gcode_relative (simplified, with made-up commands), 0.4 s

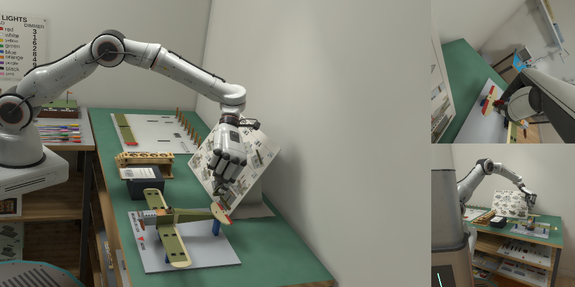R 403 -587 150, -27 8 -96, -54 -84 8, 0, tips 21 56 176, 23 75 178, 9 64 89, -15 61 79, -31 59 72. Base. Camera -599 -1291 793, 74 56 -38, 64 -75 16

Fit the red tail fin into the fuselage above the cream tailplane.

G91 G1 X-16.9 Y-30.3 Z-21.7
M100 (thumb) 0.9 0.0 -0.9
